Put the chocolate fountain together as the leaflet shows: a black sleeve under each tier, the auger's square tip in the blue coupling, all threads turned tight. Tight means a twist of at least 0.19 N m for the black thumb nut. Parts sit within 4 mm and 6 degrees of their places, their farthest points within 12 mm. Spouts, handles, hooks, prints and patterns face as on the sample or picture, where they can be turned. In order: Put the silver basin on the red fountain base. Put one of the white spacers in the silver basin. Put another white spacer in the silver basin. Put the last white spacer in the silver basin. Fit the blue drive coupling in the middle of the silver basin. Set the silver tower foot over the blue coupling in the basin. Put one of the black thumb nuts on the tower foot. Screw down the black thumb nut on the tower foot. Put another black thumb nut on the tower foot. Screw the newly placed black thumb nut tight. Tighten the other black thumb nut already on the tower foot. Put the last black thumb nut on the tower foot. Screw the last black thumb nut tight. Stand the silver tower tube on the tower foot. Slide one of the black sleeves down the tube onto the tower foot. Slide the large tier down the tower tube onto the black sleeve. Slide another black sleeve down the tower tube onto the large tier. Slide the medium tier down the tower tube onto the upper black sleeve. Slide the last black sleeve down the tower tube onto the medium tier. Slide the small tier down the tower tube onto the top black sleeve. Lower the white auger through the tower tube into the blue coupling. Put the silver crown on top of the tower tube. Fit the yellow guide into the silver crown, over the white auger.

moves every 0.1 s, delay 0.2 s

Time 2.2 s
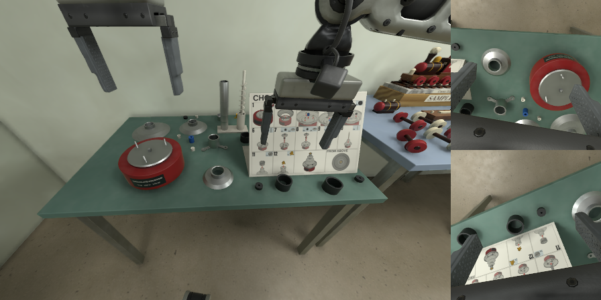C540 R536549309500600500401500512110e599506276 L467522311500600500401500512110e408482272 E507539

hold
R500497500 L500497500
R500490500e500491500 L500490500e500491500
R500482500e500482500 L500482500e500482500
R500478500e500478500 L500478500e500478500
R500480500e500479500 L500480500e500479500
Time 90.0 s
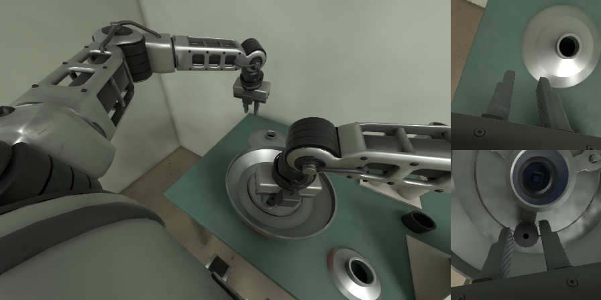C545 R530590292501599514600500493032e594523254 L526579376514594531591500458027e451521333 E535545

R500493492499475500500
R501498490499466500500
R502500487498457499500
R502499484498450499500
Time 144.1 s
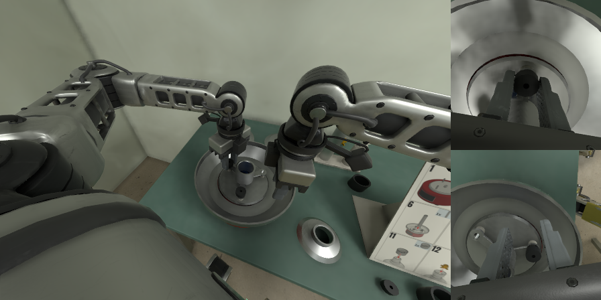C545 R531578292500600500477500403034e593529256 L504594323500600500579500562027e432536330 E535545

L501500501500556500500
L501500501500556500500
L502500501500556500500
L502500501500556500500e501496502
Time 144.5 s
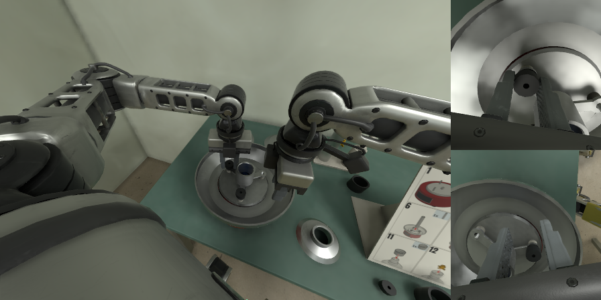C545 R531580292500600500477500403034e593530256 L504596323500600500599500484027e432537330 E535545

L502500501500557499500
L503500500500557499500
L503500500501556499500
L503500500500556499500
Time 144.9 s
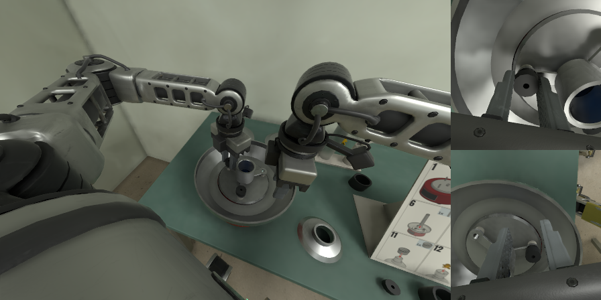C545 R531577292500600500477500403034e593529256 L503593323500600500555500416027e432534330 E535545

L503500500500556499500e501498500
L503500499500556499500
L503500499500556499500
L503500499500557499500
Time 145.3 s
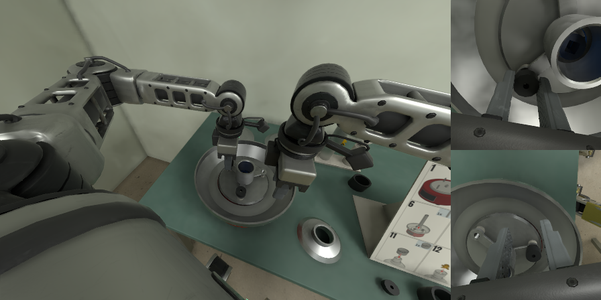C545 R531578292500600500477500403034e593529256 L503594323499600500476500403027e432535330 E535545

L503500498500557499500e501496501
L503500498499556499500
L503500498499556500500
L502500498500556500500
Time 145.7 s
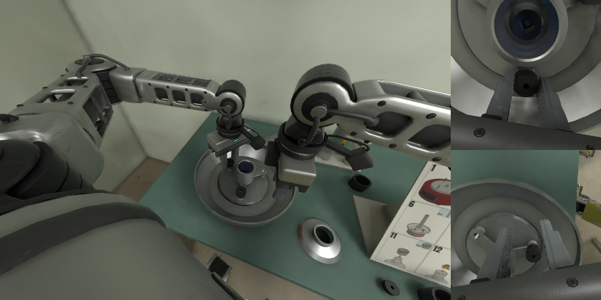C545 R531577292500600500477500403034e593528256 L504593323500600501412500452027e432532330 E535545

L502500498500557499500
L502500498500557500500e501496501
L502500498500553500500
L501500498499533500500
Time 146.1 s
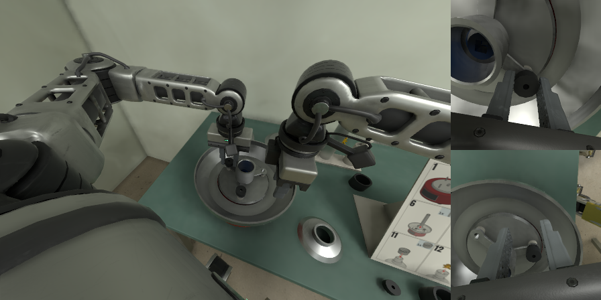C545 R531576292500600500477500403034e593528256 L504593323500600501405500533027e432533330 E535545

L501500498499512500500
hold
hold
L501500498500522500500
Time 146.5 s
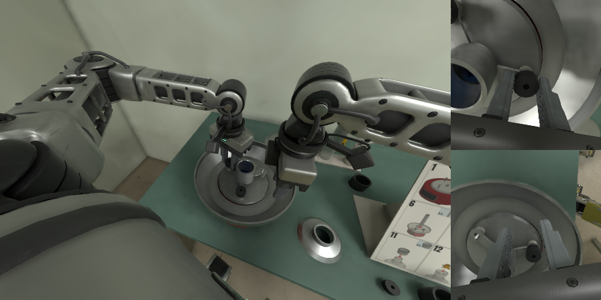C545 R531577292500600500477500403034e593529256 L504593323500600500426500567027e432532330 E535545

L500500498500544500500
L500500499500552500500
L500501499500549500500
L500500499500532500500
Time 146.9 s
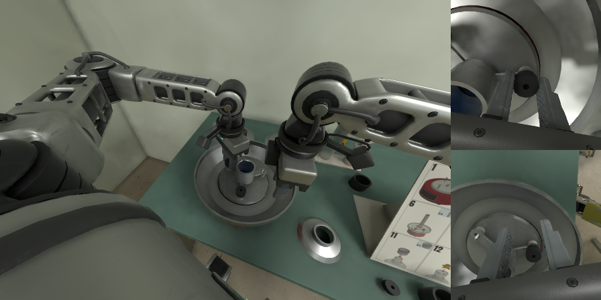C545 R531577292500600500477500403034e593529256 L504593323500600500458500591027e432532330 E535545

Le500497500
hold
hold
L500500499500500500510
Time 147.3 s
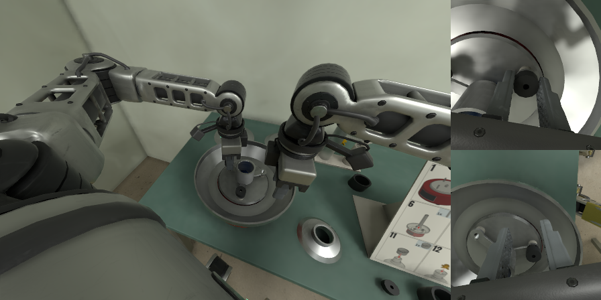C545 R531578292500600500477500403034e593529256 L504594323500600500495500600027e432533330 E535545

L500500499500500500505
hold
hold
L500501501500496500500
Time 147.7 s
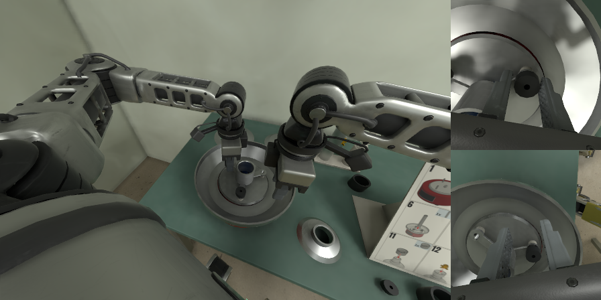C545 R531578292500600500477500403034e593529256 L504594323500600500495500600032e432533330 E535545

L500500501500477500500
L500500501500457500500
L500500500500447500500
L501500501499445500500e501498501
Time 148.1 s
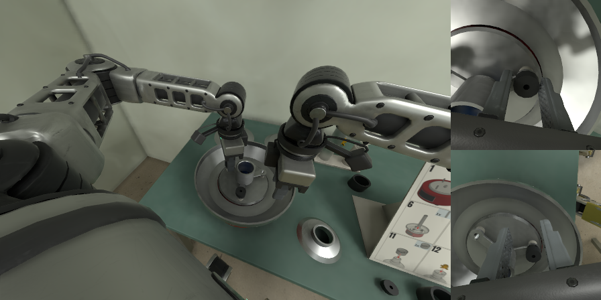C545 R531578292500600500477500403034e593529256 L504594323500600500473500596032e432533330 E535545

L501500501499445500500
L500500501500445500500
L500500500500445500500
L500500500500444500500
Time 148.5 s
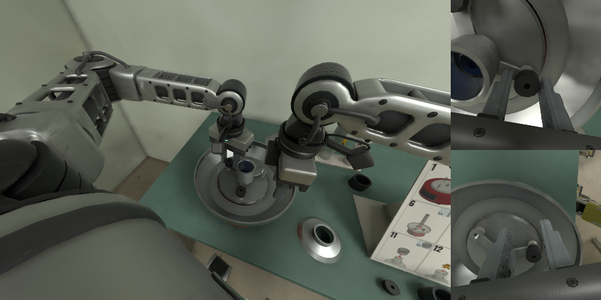C545 R531577292500600500477500403034e593529256 L504593323500600500412500547032e432532330 E535545

L500500500500444500500
L500500500500449500500
L500500499500468500500
L500500500500488500500
